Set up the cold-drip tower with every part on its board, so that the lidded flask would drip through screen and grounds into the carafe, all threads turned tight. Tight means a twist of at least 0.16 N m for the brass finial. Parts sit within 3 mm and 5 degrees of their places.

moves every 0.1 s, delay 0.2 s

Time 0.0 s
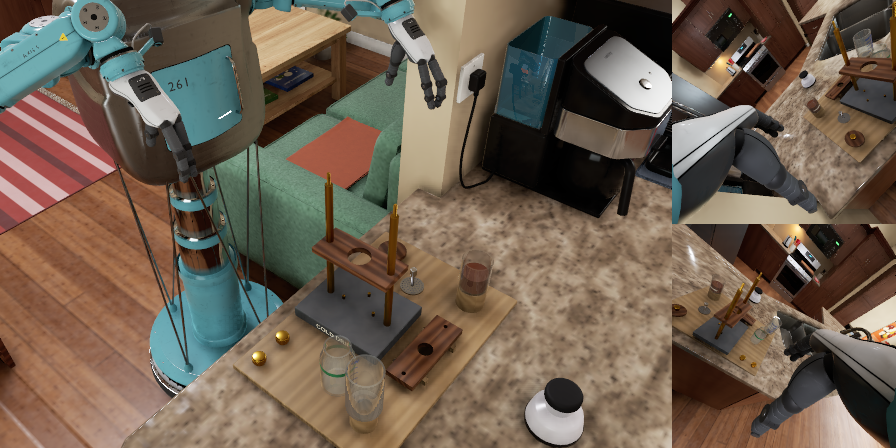C541 R430646460500600500567500425096t515488623i521606624m504606625e350627457 L534655525500600500433500575096t515512623i521394624m504394625e529642606

hold
L495501495
L487503487
L477507477
L469510469500501500500
L463516471500503500500
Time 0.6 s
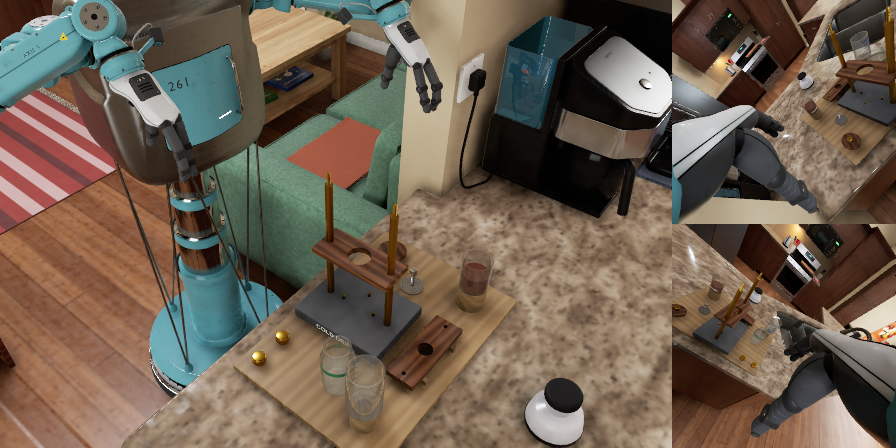C541 R430646460500600500567500425096t515488623i521606624m504606625e350627457 L529656520500600500433500575096t515512623i521394624m504394625e528643600

L460524480500506500500
L467530499500511500500
L479533521500514500500
L491532538500515500500
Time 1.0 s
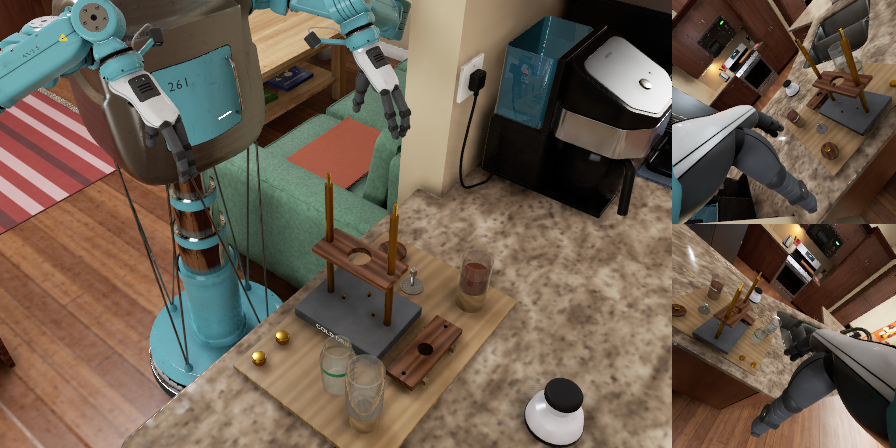C541 R430646459500600500567500425096t515488623i521606624m504606625e350627457 L513666512500600500441500580096t515512623i521394624m504394625e526648592

L498530546500515501500
L501528547500515501500e500501569
L501528547500515501500
L501528547500514500500
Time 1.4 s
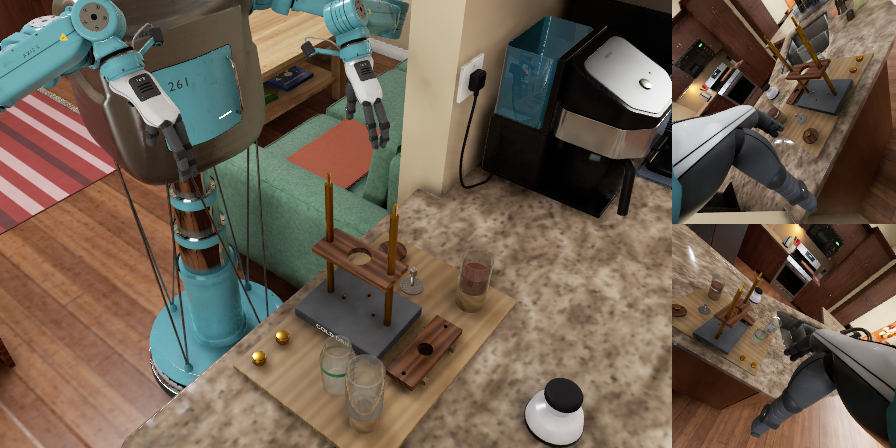C541 R430646460500600500567500425096t515488623i521606624m504606625e350627457 L511679529500600500459500591096t515512623i521394624m504394625e527653617

L502528547500514500500
L502527547500514501500
L502527547500514501500
L502527547500514500500
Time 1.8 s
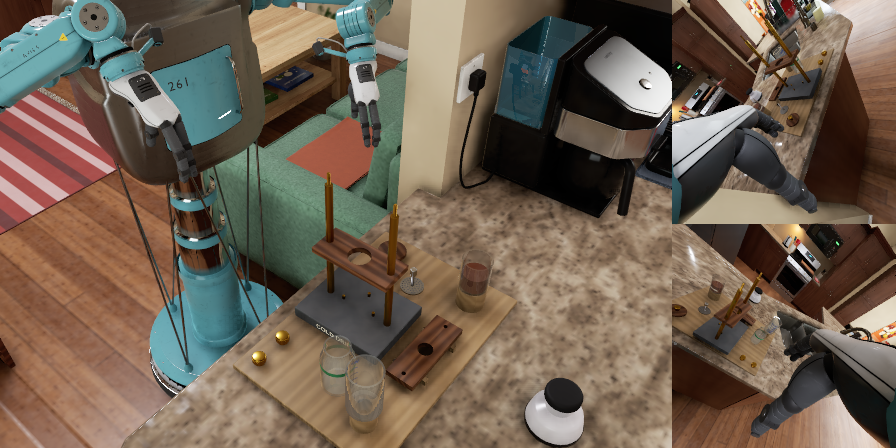C541 R430646460500600500567500425096t515488623i521606624m504606625e350627457 L512691549500600500480500598096t515512623i521394624m504394625e521645645

L502527547501514500500
L504525547501513500500
L507523548500512501500
L510520549500510500500e480469517
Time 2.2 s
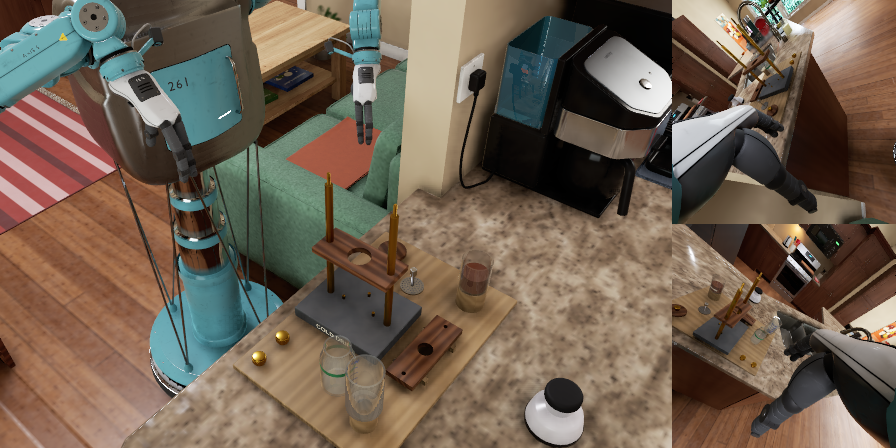C541 R430646460500600500567500425096t515488623i521606624m504606625e350627457 L512702569500600500500500600096t515512623i521394624m504394625e511628660

L513517549500507499500e480479515
L515514549500506500500
L517512550500505500500
L518509550
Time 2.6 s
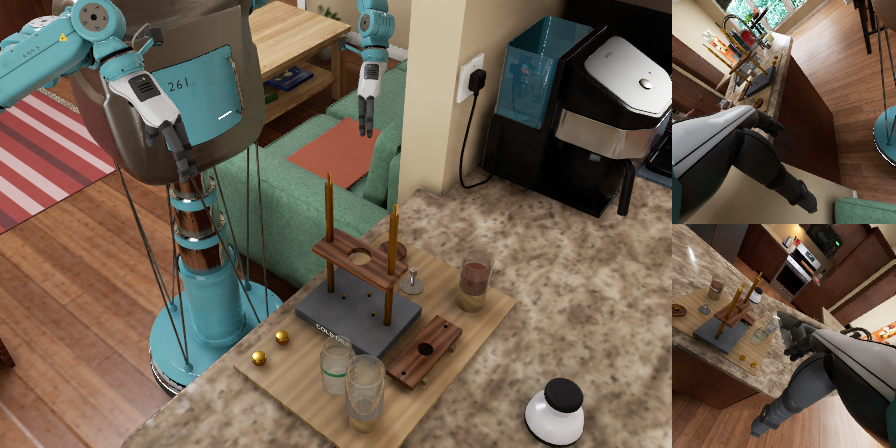C541 R430646460500600500567500425096t515488623i521606624m504606625e350627457 L518710591500600500511500599096t515512623i521394624m504394625e502618667

L519508550500502500500
L519507549
L519507548
L517505541501501500500
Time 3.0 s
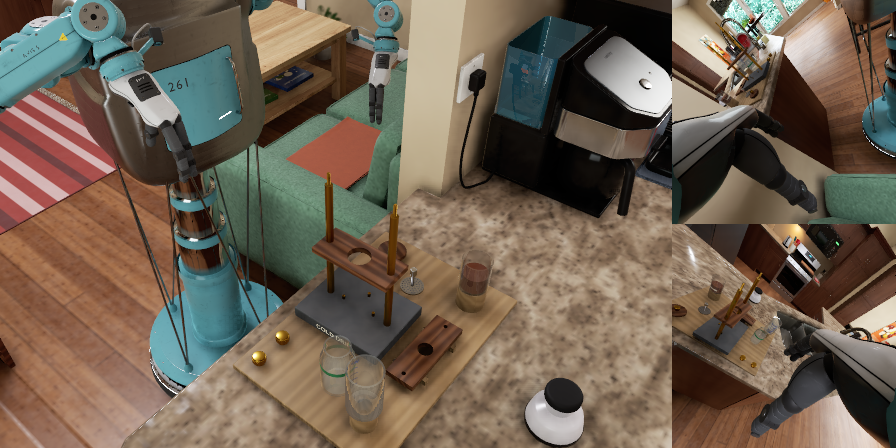C541 R430646460500600500567500425096t515488623i521606624m504606625e350627457 L526713612500600499514501599096t515512623i521394624m504394625e494619674

L512504529
L507502517
L503501507
hold
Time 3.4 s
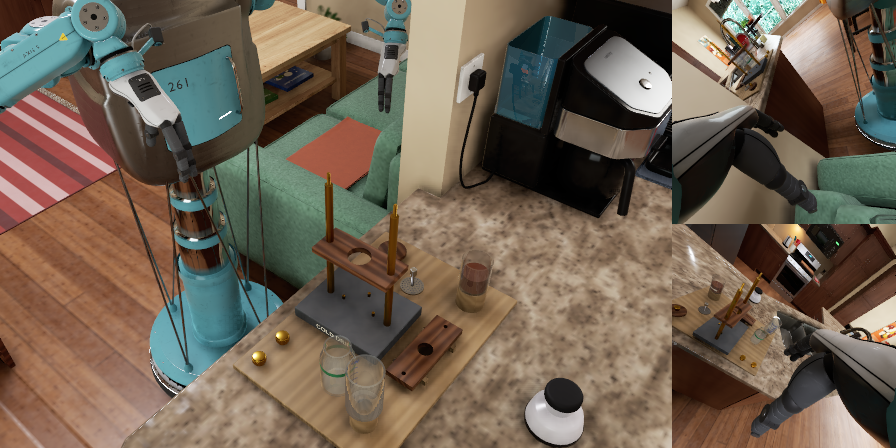C541 R430646460500600500567500425096t515488623i521606624m504606625e350627457 L531715625500600500514500599096t515512623i521394624m504394625e491621676

hold
B501501501
B509503505
B522508513
B536515521
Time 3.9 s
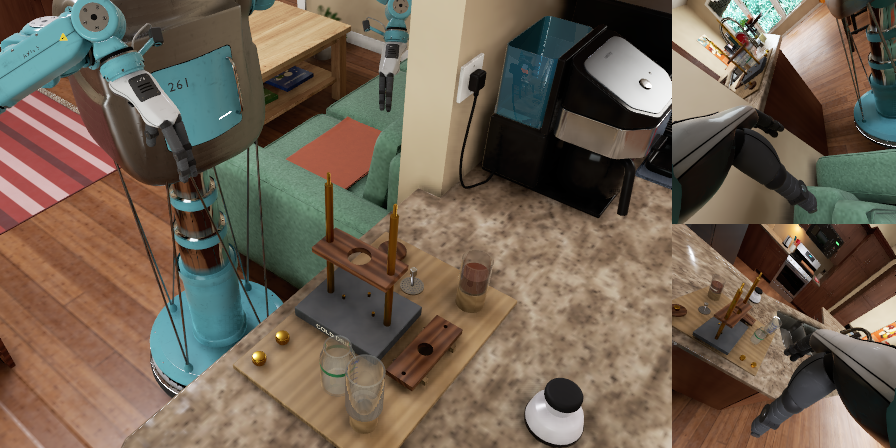C541 R431646460500600500567500426096t515488623i521606624m504606625e352627456 L531715626500600500514500599096t515512623i521394624m504394625e492621675

B546519527
B551521531
B550521531
B545519527
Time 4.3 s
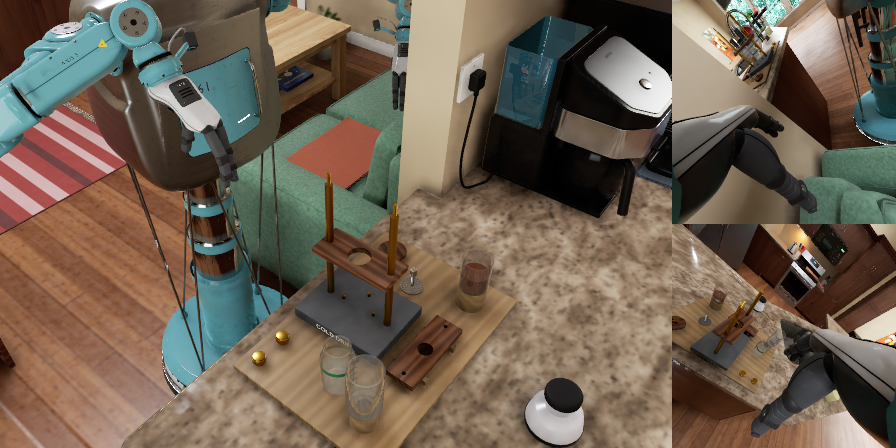C541 R455646454500600500572500430096t515488623i521606624m504606625e380627443 L544715626500600500507500600096t515512623i521394624m504394625e502621673

B535514521
B522509513
B508503505
hold
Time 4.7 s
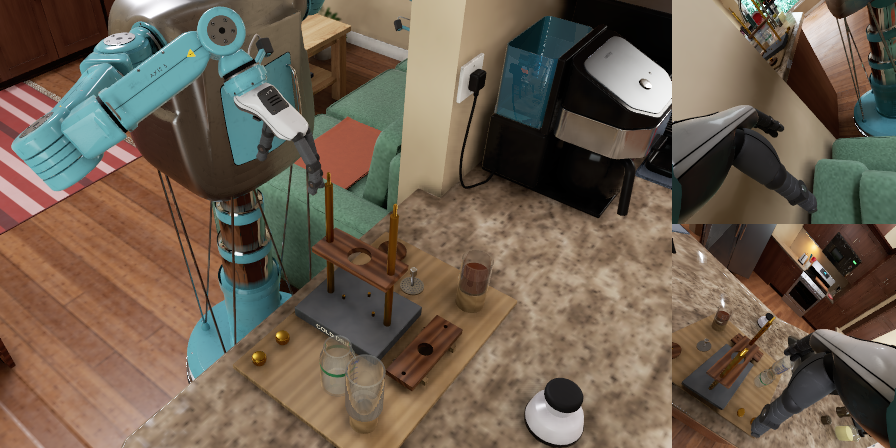C541 R483646450500600500577500436096t515488623i521606624m504606625e405627435 L558715629500600500500500600096t515512623i521394624m504394625e511621673

hold
hold
hold
hold
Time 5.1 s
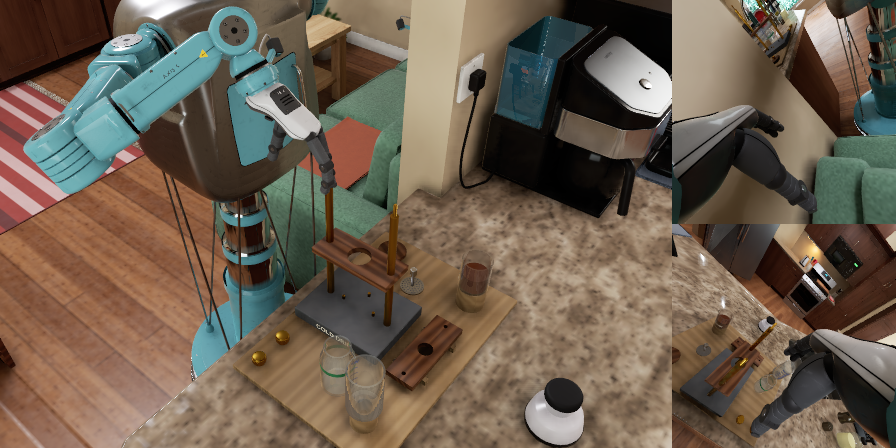C541 R483646450500600500577500436096t515488623i521606624m504606625e404627435 L558715629500600500499500600096t515512623i521394624m504394625e511621673

hold
hold
hold
R501501499
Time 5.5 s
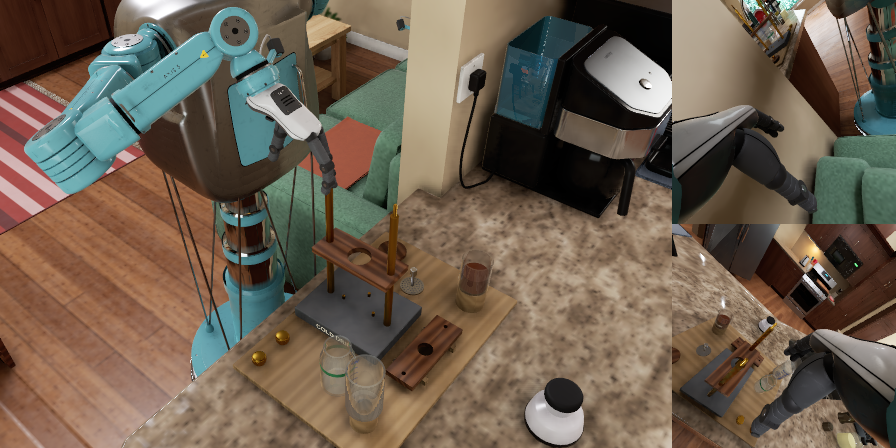C541 R483646450500600500577500436096t515488623i521606624m504606625e404627435 L558715629500600500499500600096t515512623i521394624m504394625e511621673

R502504497501502498500t500506501i500494501m500494500
R503508494502505495500t500511501i500489501m500488500
R506513489503509492500t500508501i500488501m500488500
R508517486504511490500t500506500i500495500m500495500
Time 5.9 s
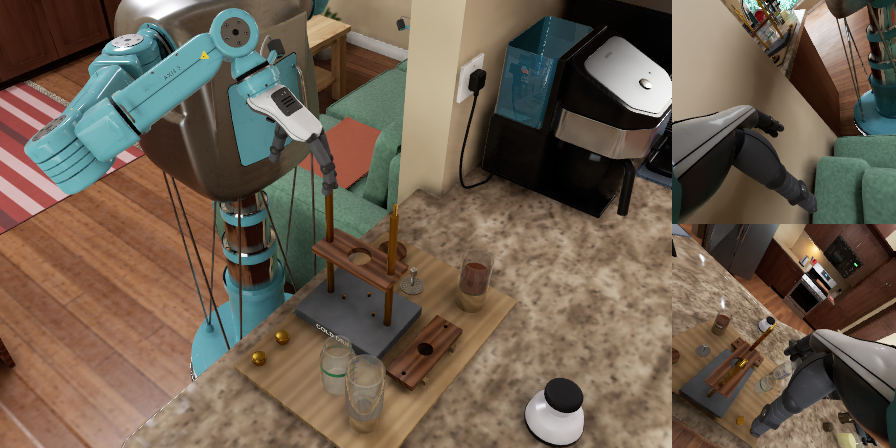C541 R484647449502600501576499435096t515491624i521602625m504603625e403628435 L558715629500600500499500600096t515512623i521394624m504394625e511621673

R509519484504513489500t500505500i500497500m500496500
R509520483504513488500t500512501i500494501m500497500
R509522483504513488500t500502500i500499500m500498500
R509523483504514488500t500510500i500494500m500497500
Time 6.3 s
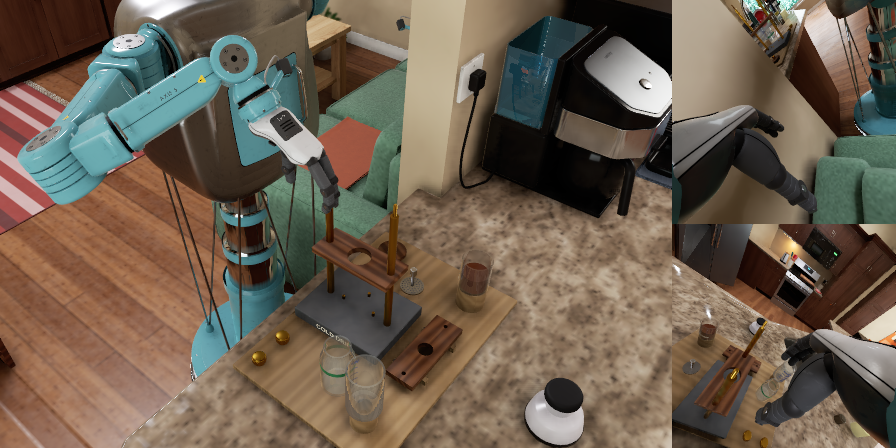C541 R488654443517598505563493423079t515500624i521593626m504594625e399634435 L558715629500600500499500600096t515512623i521394624m504394625e511621673

R507525483505514488500t500497499i500502499m500499500
R504527482505514487500
R500529482504514487500
R497531482504513488500t500497500
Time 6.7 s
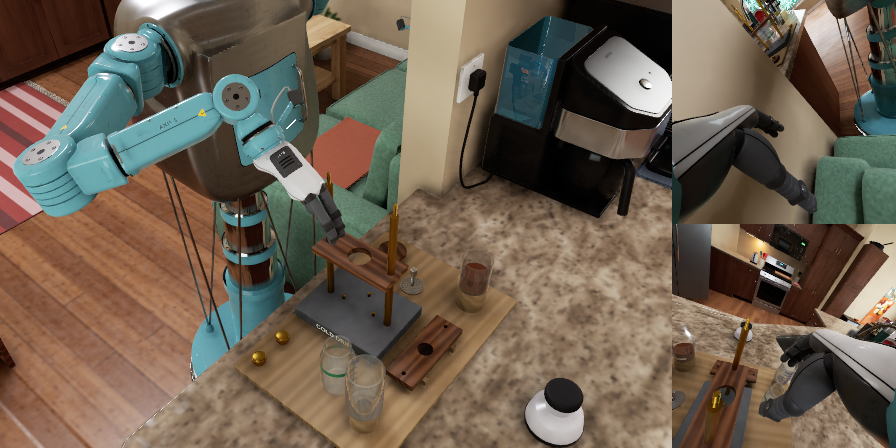C541 R492664436535593507545490411069t515506624i521590626m504591625e394640436 L558715629500600500499500600096t515512623i521394624m504394625e511621673

R494534481504513488500
R492537481504514488500
R489540481504514488500e484509506
R488541480505514488500
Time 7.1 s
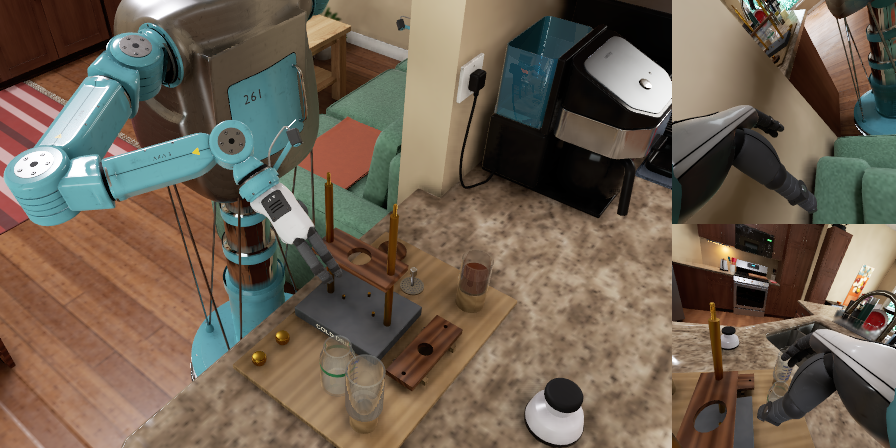C541 R491678428552585504524489404075t515502624i521592625m504591625e387646438 L558715629500600500499500600096t515512623i521394624m504394625e511621673

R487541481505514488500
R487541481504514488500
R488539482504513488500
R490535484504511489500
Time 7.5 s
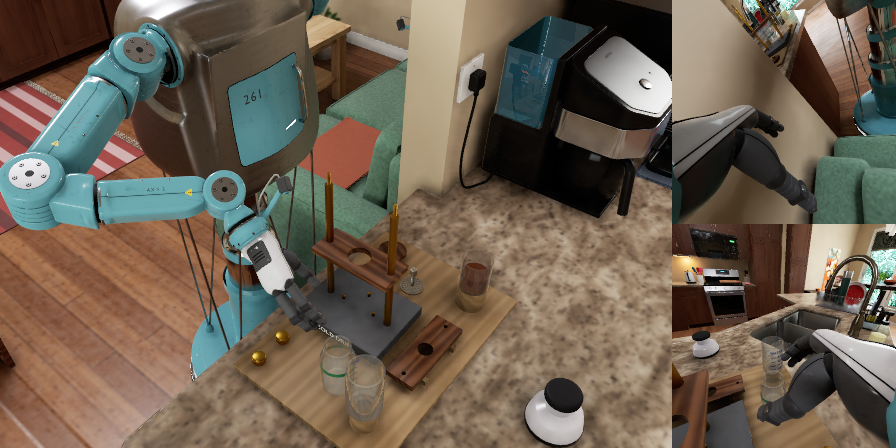C541 R487695420566575497503494400075t515502624i521592625m504591625e382651441 L558715629500600500499500600096t515512623i521394624m504394625e511621673

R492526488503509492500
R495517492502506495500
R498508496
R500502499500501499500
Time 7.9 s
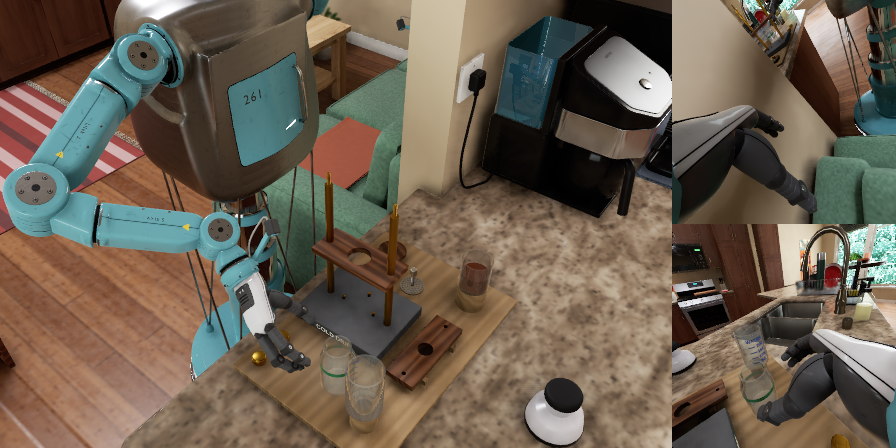C541 R483708413575565490488499401075t515502624i521592625m504591625e382656443 L558715629500600500499500600096t515512623i521394624m504394625e511621673

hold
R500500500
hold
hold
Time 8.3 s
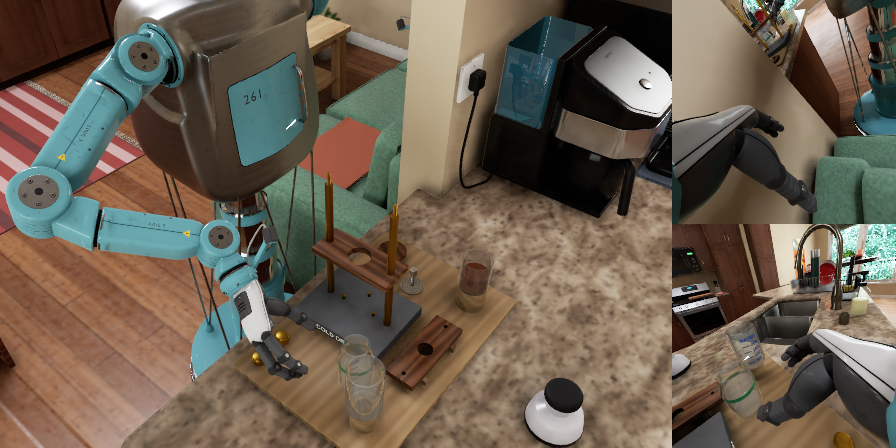C541 R483709413576564489486500401075t515502624i521592625m504591625e382656443 L558715629500600500499500600096t515512623i521394624m504394625e511621673

R506501501500502500500t500503500i500497500m500499500
R512502502500505500500t500512501i500492501m500496500
R519504504500507500500t500504500i500497500m500499500
R523506505500508500500t501513500i500492500m500495500
R524508504500507500500t500496500i500502500m500499500e531517500
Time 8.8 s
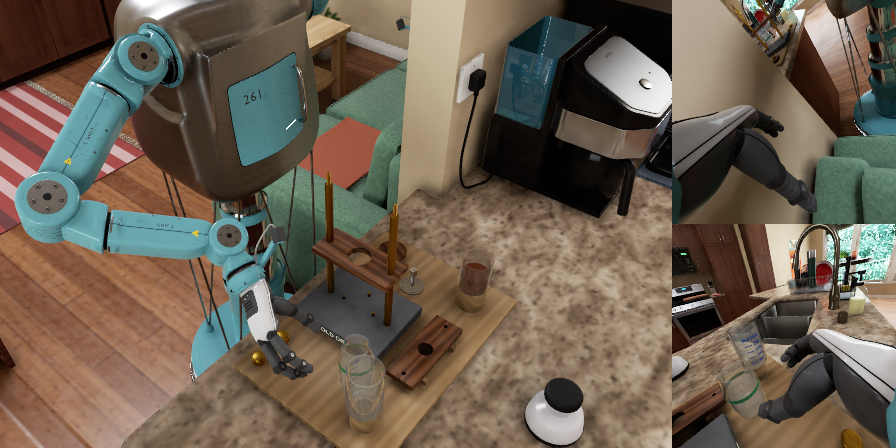C541 R488710413575564485480500402064t515509625i521587626m504589625e387661442 L558715629500600500499500600096t515512623i521394624m504394625e511621673

R523510502500505501500m500499500
R519512498m500502500
R516514497
R514513496m500501500
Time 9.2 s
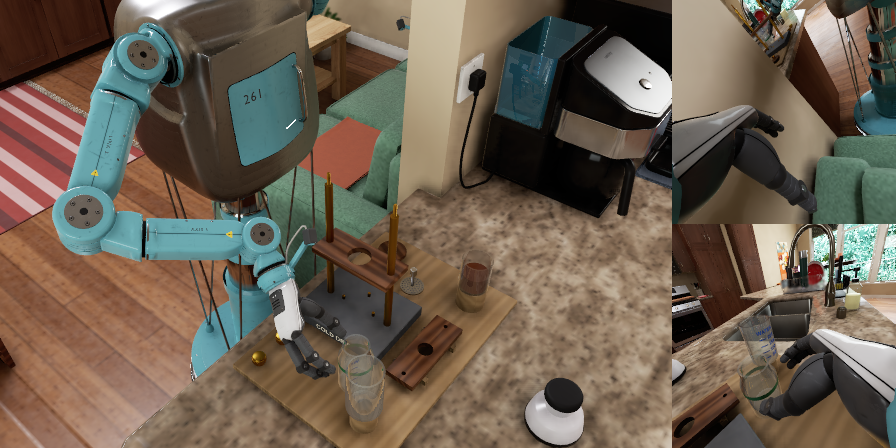C541 R497714414573565479473500404067t515506625i521588626m504588625e399667443 L558715629500600500499500600096t515512623i521394624m504394625e511621673

R512511497
R510509497
R508506498
R504503499
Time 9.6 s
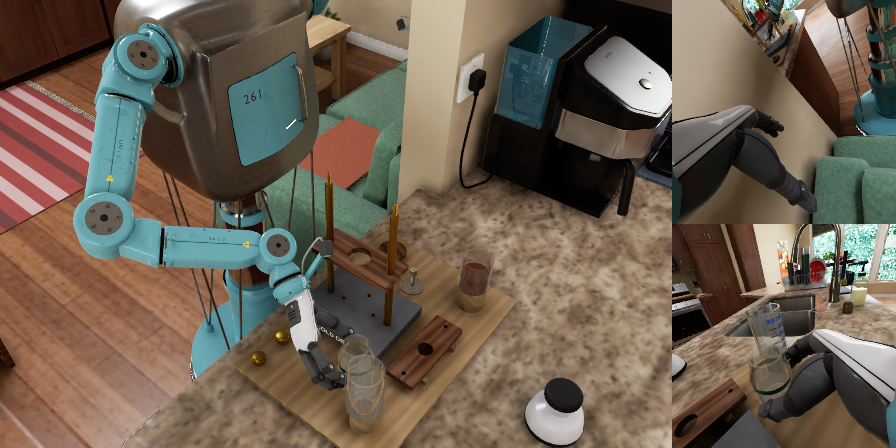C541 R502719412573565479473500404069t515505625i521588626m504589625e404671444 L558715629500600500499500600096t515512623i521394624m504394625e511621673

hold
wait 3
R500501499t500503500i500496500m500494500
R501501499t500509500i500490500m500489500
Rt500510500i500489500m500489500
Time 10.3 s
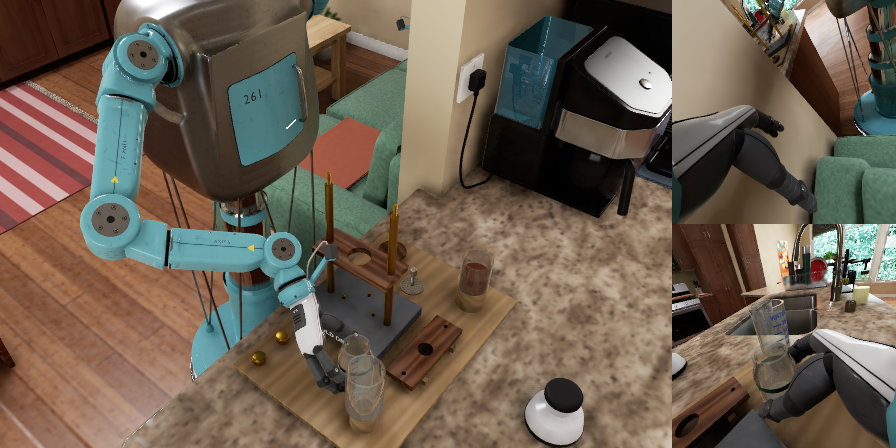C541 R503720412573565479473500404069t515505625i521588626m504589625e405671445 L558715629500600500499500600096t515512623i521394624m504394625e511621673

R501501500t500509500i500496500m500495500
Rt500501500i500499500m500499500
Rt501512499i500493499m500496499
Rt501522497i499486498m500492498
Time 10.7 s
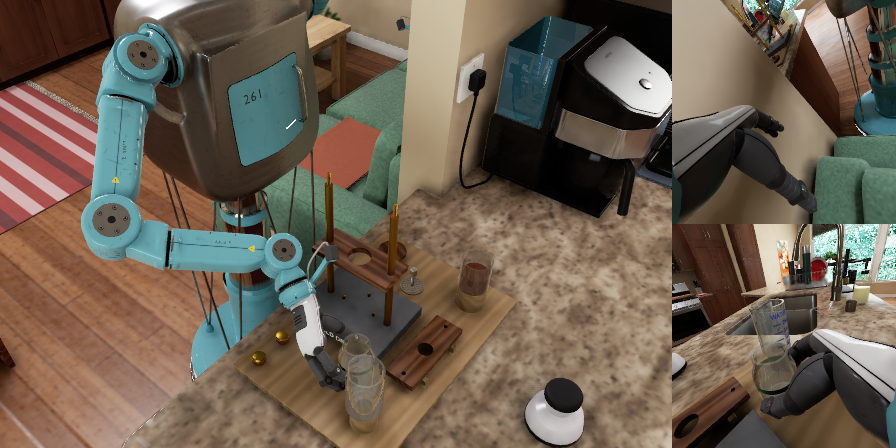C541 R504720412573565479473500404056t515510625i521581626m504581626e406672445 L558715629500600500499500600096t515512623i521394624m504394625e511621673

Rt501526496i499484498m500491498
R500499500t501527495i499482497m500489498
R500492500i500481497m500488498
R500483499
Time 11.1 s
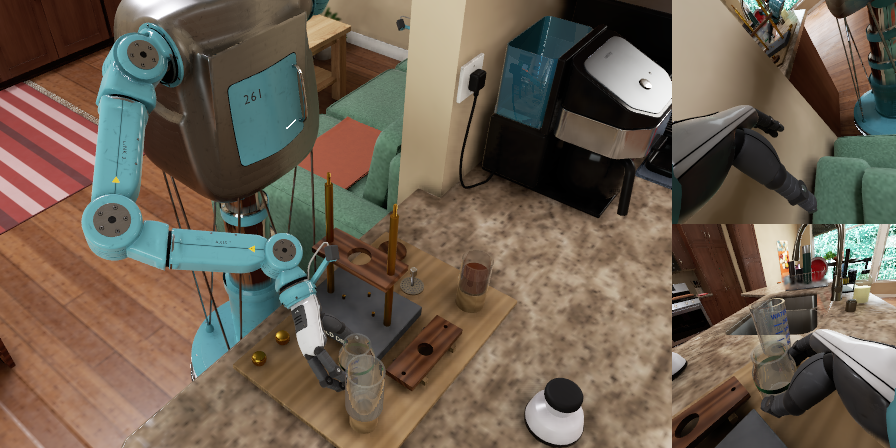C541 R504720412573565479473500404053t515512625i521580626m504580625e406672445 L558715629500600500499500600096t515512623i521394624m504394625e511621673

R500475500t502527495e496488493
R498472502500498499500e494486493
R493477508500493499500e483485494
R487485515500488500500e474485496
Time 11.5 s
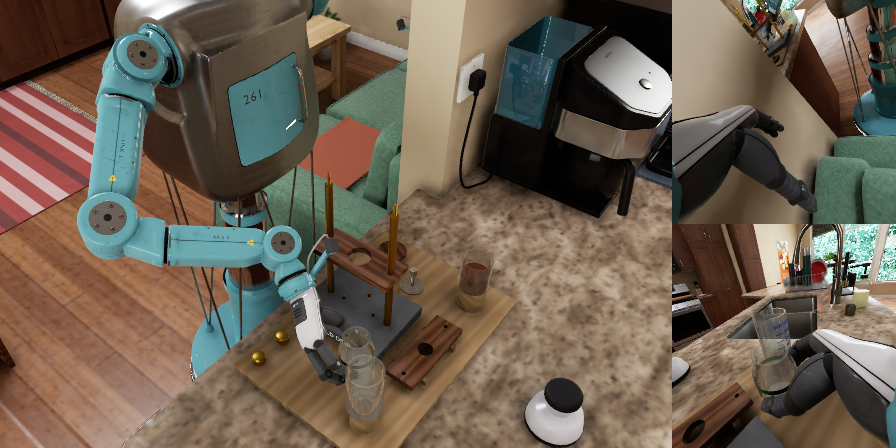C541 R504713412574565479473500404053t515511625i521579626m504579625e404667443 L558715629500600500499500600096t515512623i521394624m504394625e511621673

R484494519500484500500e470484497
R485499519500482500500
R487501517500481500500
R490501515500481500500
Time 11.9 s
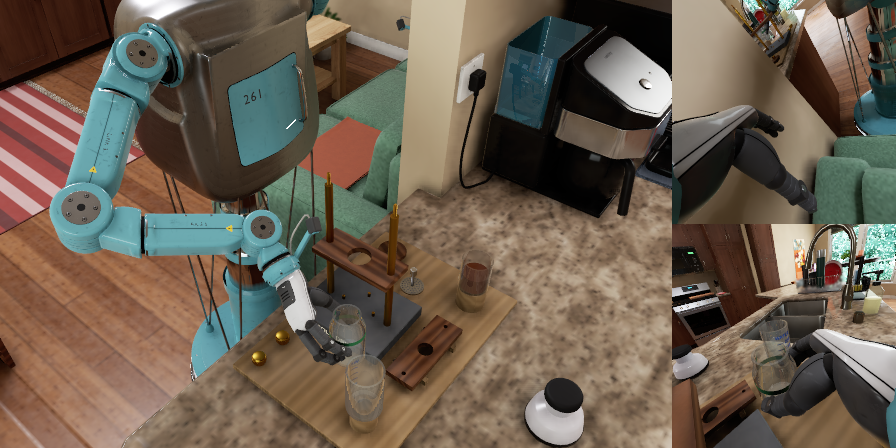C541 R498707419576564493491500400053t515511625i521579626m504579625e392661441 L558715629500600500499500600096t515512623i521394624m504394625e511621673

R492501513500482500500
R494501511501482500500
R496501509501482500500
R498501506500481500500
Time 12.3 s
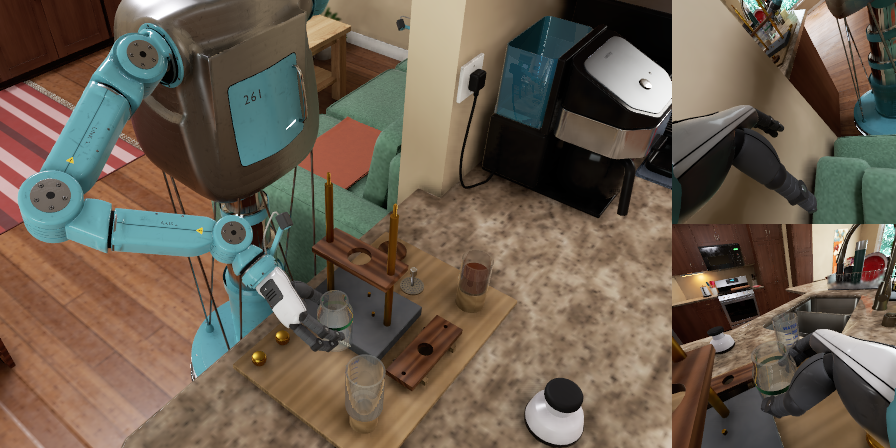C541 R494708426575564514518500402053t515511625i521579626m504579625e384656442 L558715629500600500499500600096t515512623i521394624m504394625e511621673

R500502505500481500500
R502502504500482500500
R502501504500482500500
R503501504500482500500
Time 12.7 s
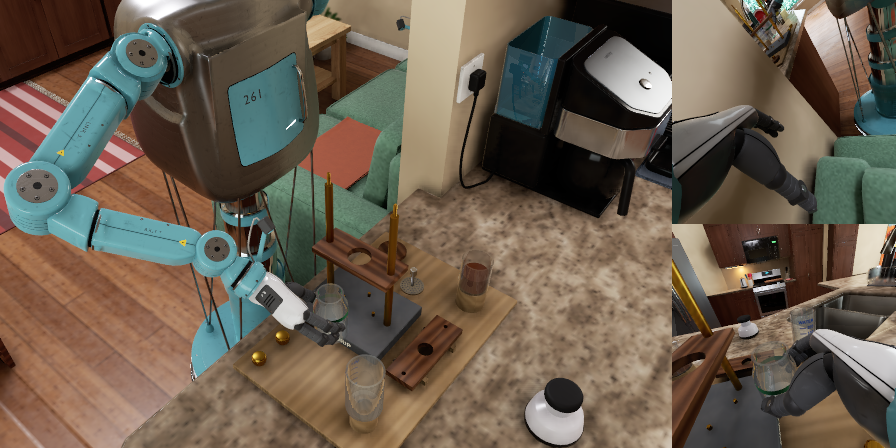C541 R494709429568564534544500410053t515511625i521579626m504579625e383652441 L558715629500600500499500600096t515512623i521394624m504394625e511621673

R503500503500484500500
R502500502500486500500
R501500501500490500500
R500501501500494500500
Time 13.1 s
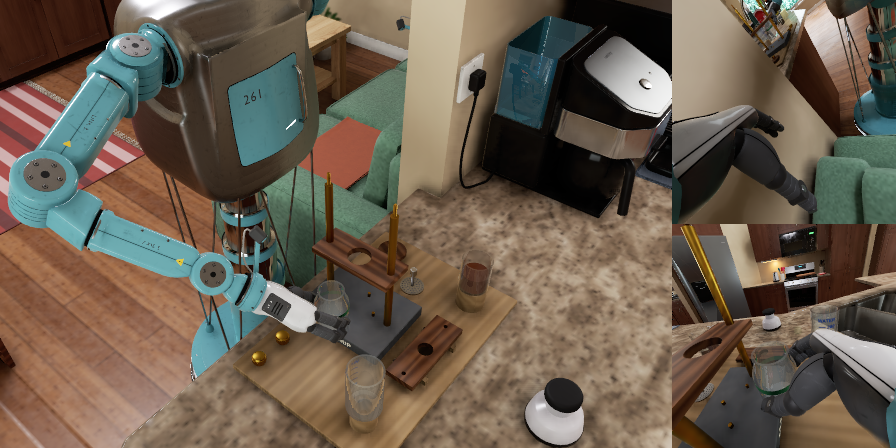C541 R494709432558564550565500424053t515511625i521579626m504579625e390642437 L558715629500600500499500600096t515512623i521394624m504394625e511621673

R500501501500497500500
hold
hold
hold
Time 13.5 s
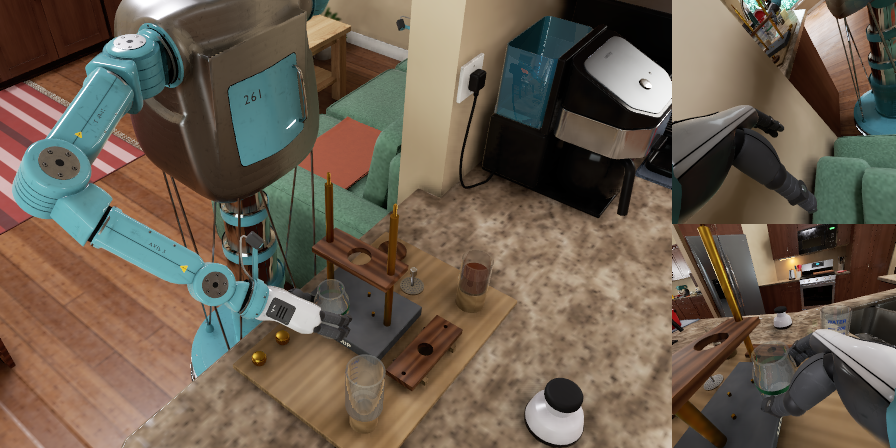C541 R494710432554564554571500429053t515511625i521579626m504579625e393640436 L558715629500600500499500600096t515512623i521394624m504394625e511621673

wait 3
R503501505500500501500
R507503510
R510505514499500502500
R512506515
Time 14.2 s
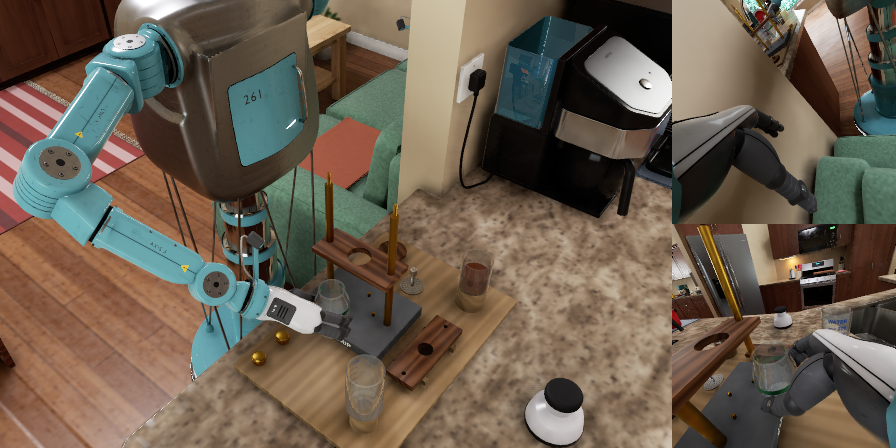C541 R495710433554564554571500429053t515511625i521579626m504579625e394640436 L558715629500600500499500600096t515512623i521394624m504394625e511621673

R513503516499500501500
R512502516
R512500515
R512500514
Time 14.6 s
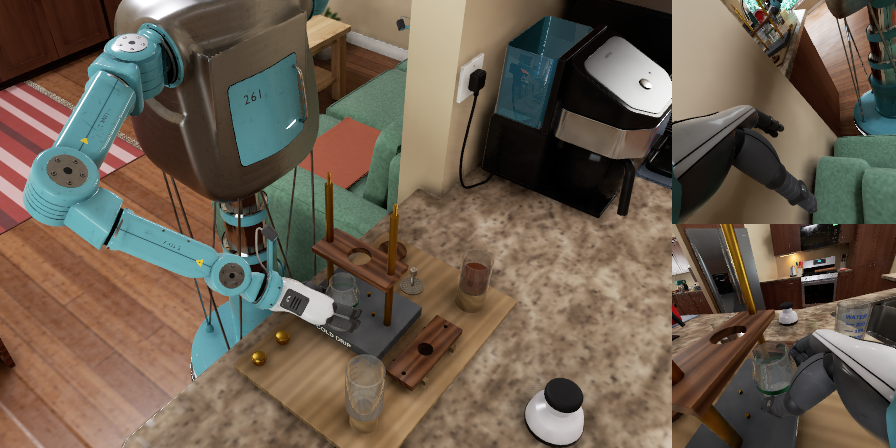C541 R500712440552566553571501429053t515511625i521579626m504579625e396645436 L558715629500600500499500600096t515512623i521394624m504394625e511621673

R511500514
R510501513
R506502508
R503504503
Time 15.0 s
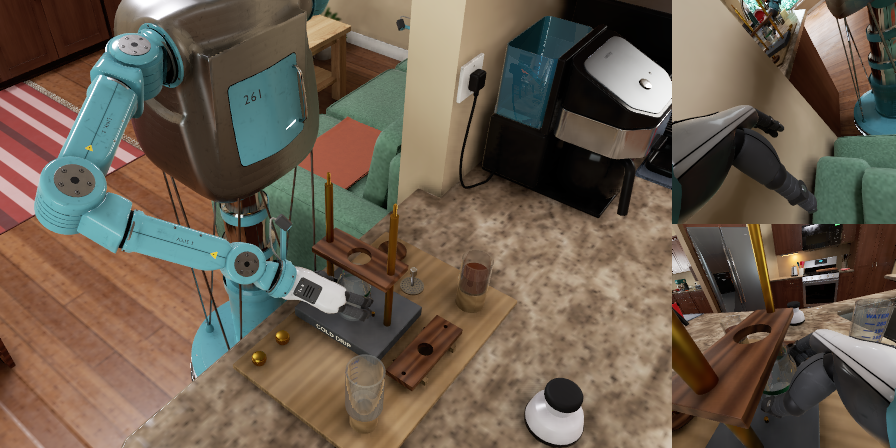C541 R505712446552566553571501429053t515511625i521579626m504579625e398650437 L558715629500600500499500600096t515512623i521394624m504394625e511621673

hold
R500501500
hold
hold
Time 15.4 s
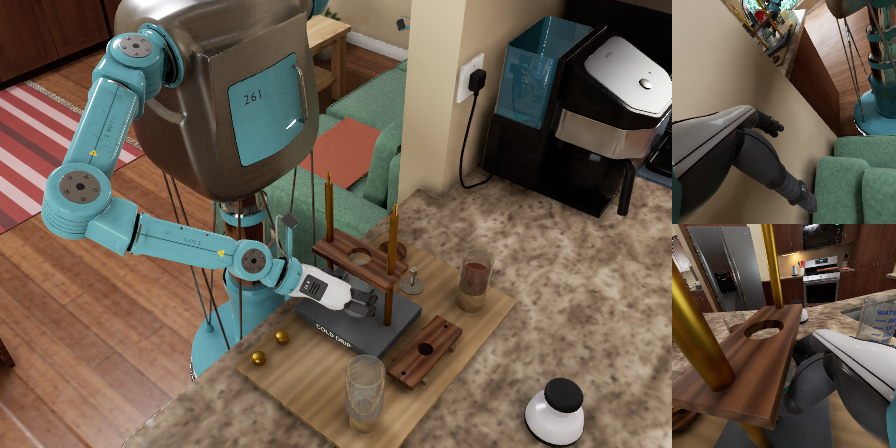C541 R506713447553566553571501429053t515511625i521579626m504579625e399651437 L558715629500600500499500600096t515512623i521394624m504394625e511621673

Rt502521497i499487498m501492498
R500499500t501507500i500496500m500497500
Rt500499500i500501500m500501500
Rt500499500i500501500
Rt500499500i500502500m500502500
Rt500498500i500502500m500502500
Rt500495500i500507500m500507500
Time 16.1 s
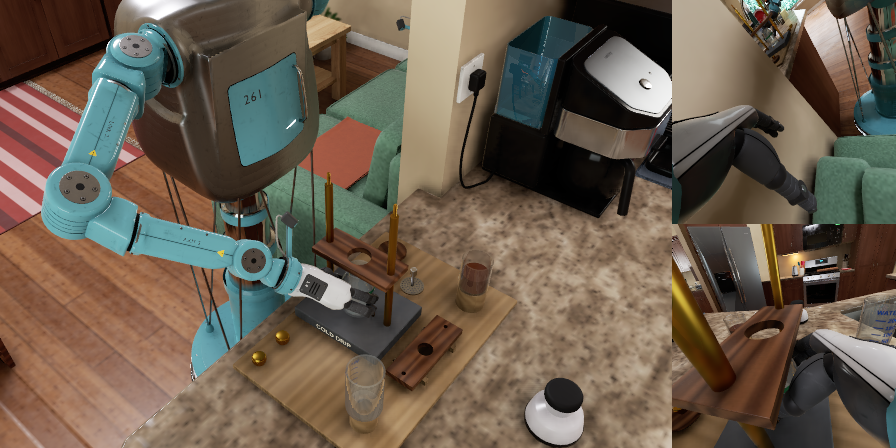C541 R506713447553566553571501429057t515509625i521581626m504581626e399651437 L558715629500600500499500600096t515512623i521394624m504394625e511621673

Rt500493500i500509500m500509500
Rt500496500i500507500
hold
hold
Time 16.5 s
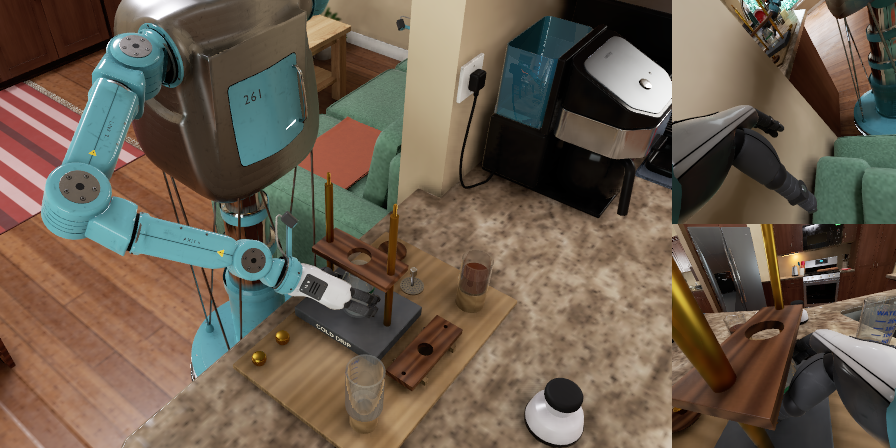C541 R506713447553566553571501429069t515504625i521588626m504588626e399651437 L558715629500600500499500600096t515512623i521394624m504394625e511621673

Re499503501
Re497506502
Re496509503
Re494511504
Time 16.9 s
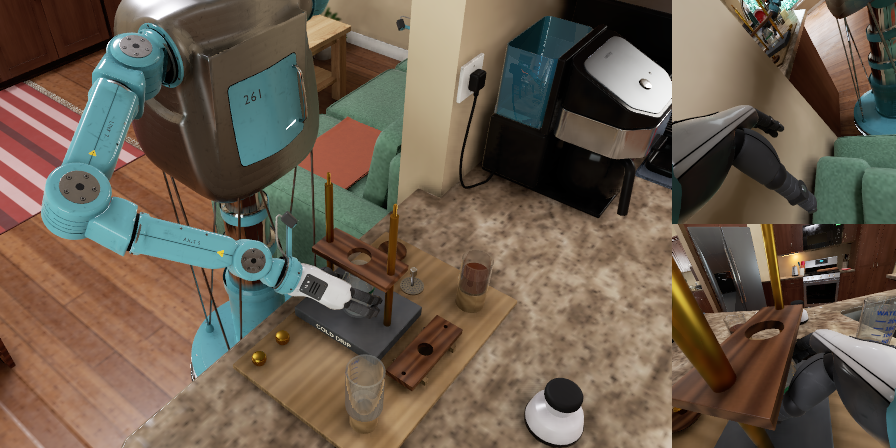C541 R506713447552566553571501429072t514503625i521590626m504590626e398652437 L558715629500600500499500600096t515512623i521394624m504394625e511621673

Rt501501500e495511504
Re495512505
Re495514506
Re495515506
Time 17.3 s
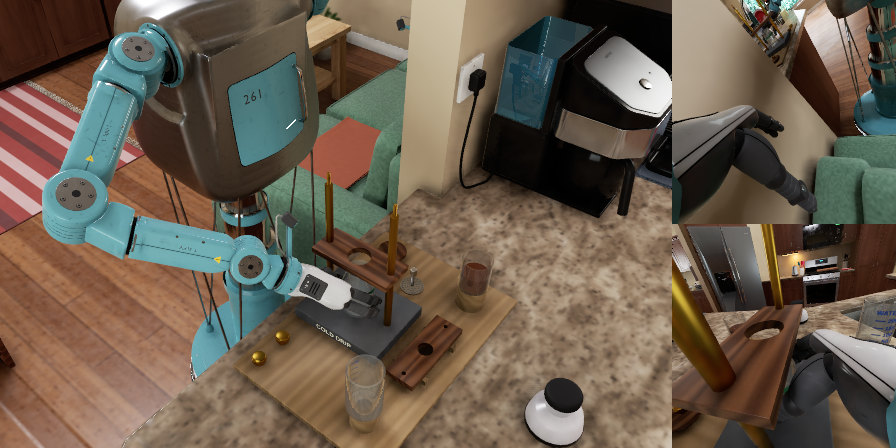C541 R506713447553566553571501429072t515503625i521590626m504590626e396657439 L558715629500600500499500600096t515512623i521394624m504394625e511621673

Re495516507
Re495518508
Re495519510
Re496520511
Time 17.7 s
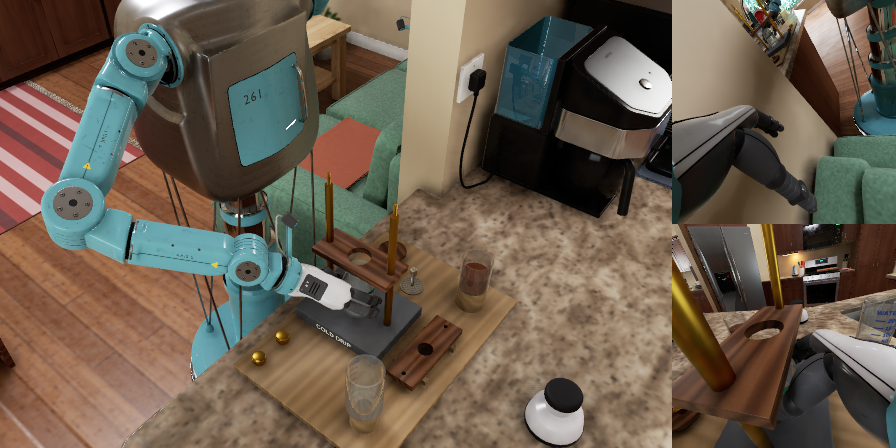C541 R506713447552566553571501429071t515504625i521590626m504590626e394664442 L558715629500600500499500600096t515512623i521394624m504394625e511621673

R497497497t500498500i500502500m500501500e495512508
R493491493e492499501
R489485488e489488496
R486482486
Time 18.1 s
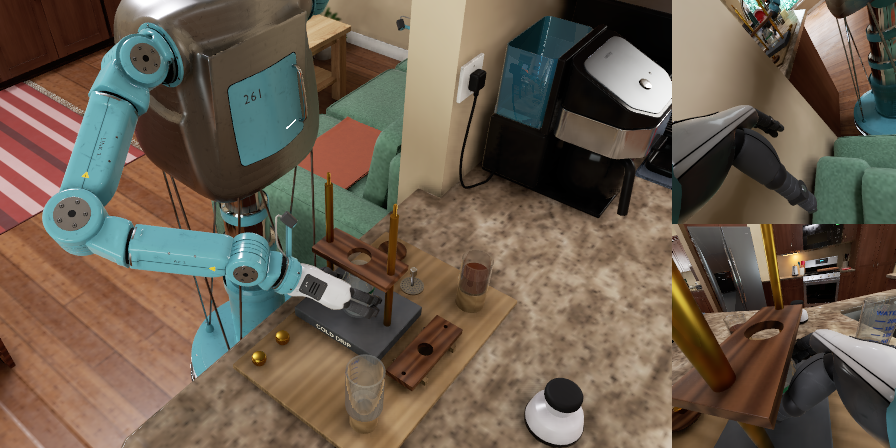C541 R505712447552566553571501429072t515503625i521591626m504591626e391668445 L558715629500600500499500600096t515512623i521394624m504394625e511621673

R487480481499499501500
R490478473498498502500
R497476475494497504500
R505474486490496507500
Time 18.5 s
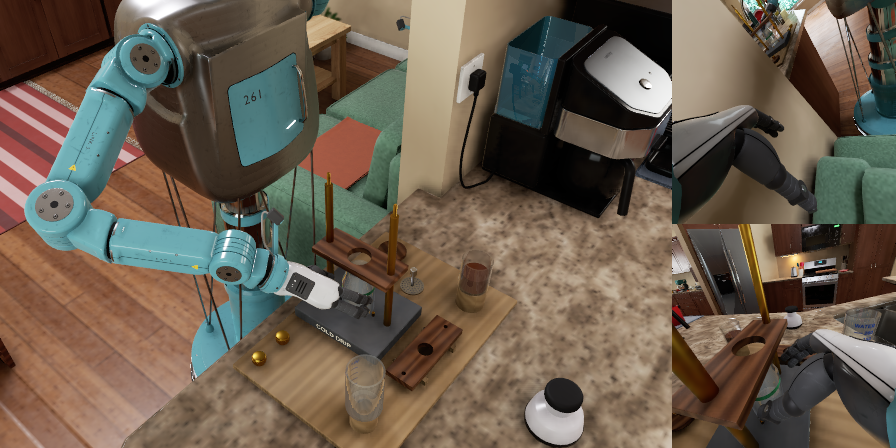C541 R500705439551567553571501430074t515502625i521591626m504591626e387661443 L558715629500600500499500600096t515512623i521394624m504394625e511621673

R511469493488496509500
R514462494489496508500
R515456490490496507500
R516453484491497507500
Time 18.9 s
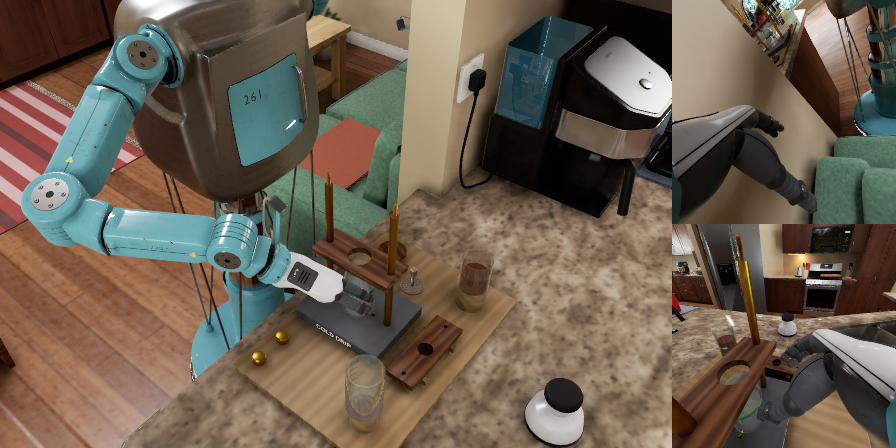C541 R502693433541579545575498434074t515502625i521591626m504591626e393656439 L558715629500600500499500600096t515512623i521394624m504394625e511621673

R517452481492497506500
R517452479492497506500
R517453477492497506500
R517453477492497505500e538471497
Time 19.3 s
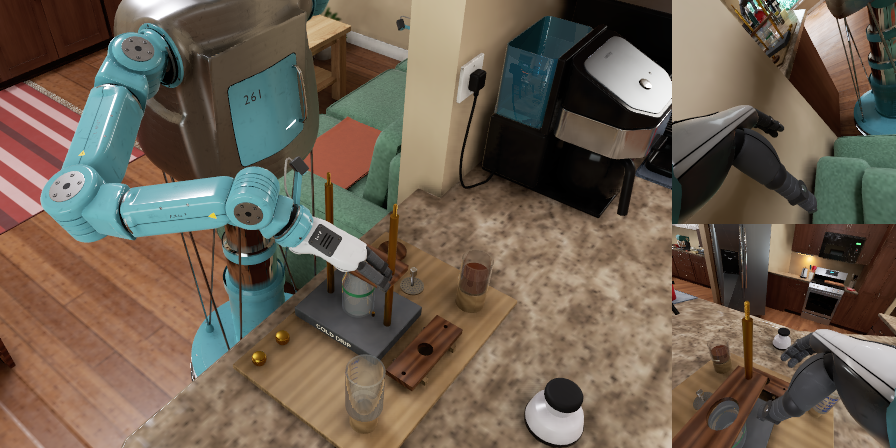C541 R509673426531588537579498438074t515502625i521592626m504591626e407649436 L558715629500600500499500600096t515512623i521394624m504394625e511621673

R519453478492497505500
R521454479491497506500
R528464487490496507500
R537479500489496508500
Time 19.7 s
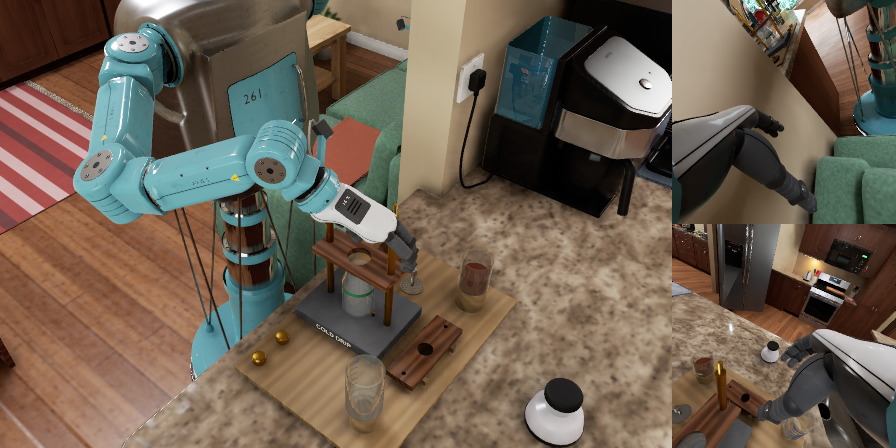C541 R516654416522593528582497442074t515502625i521592626m504591626e424636436 L558715629500600500499500600096t515512623i521394624m504394625e511621673

R540499514490496507500
R536519525492498505500
R530533529494499503500
R526538531496499502500
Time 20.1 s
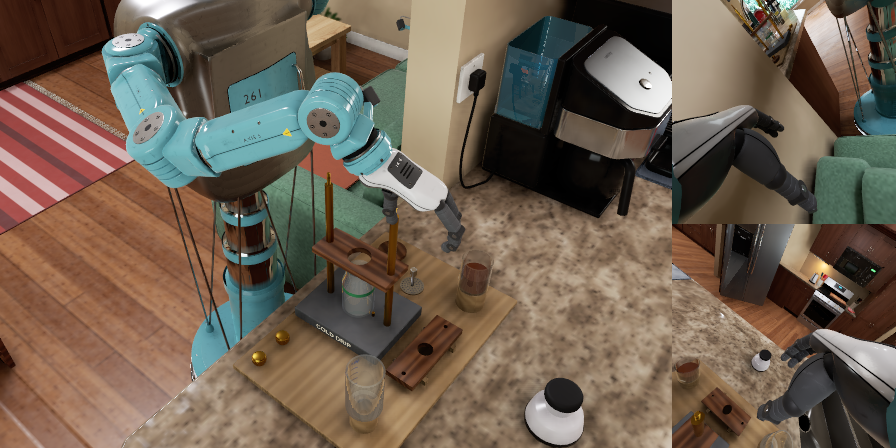C541 R530648417511598515585499448074t515502625i521592626m504591626e442630443 L558715629500600500499500600096t515512623i521394624m504394625e511621673

R525538532497498502500e515515508
R526538533497498502500e516513510
R525538532497499502500
R525537532496499502500
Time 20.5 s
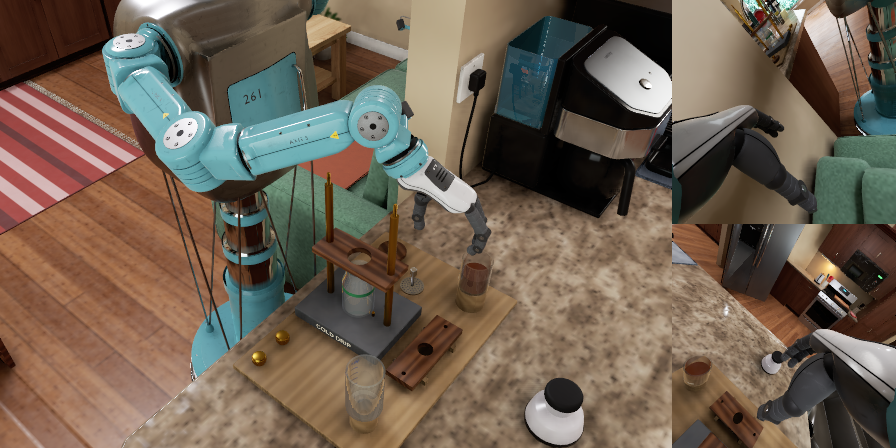C541 R541663430507599510586499450074t515502625i521592626m504591626e448636447 L558715629500600500499500600096t515512623i521394624m504394625e511621672

R525537532496499502500
R525538532497499502500
R524537531497499502500
R522534529497499502500
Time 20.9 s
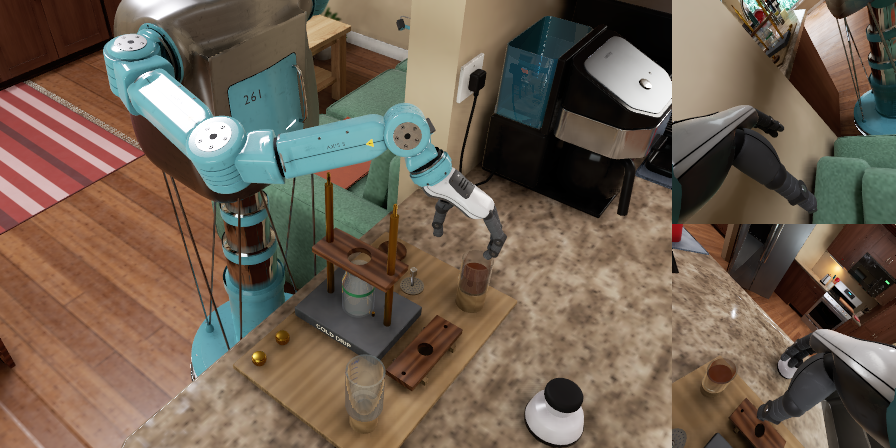C541 R552679444503600504587499451074t515502625i521592626m504591626e458643454 L558715629500600500499500600096t515512623i521394624m504394625e511621673

R518528524498499502500
R513520517498499501500
R507511509
R503514507
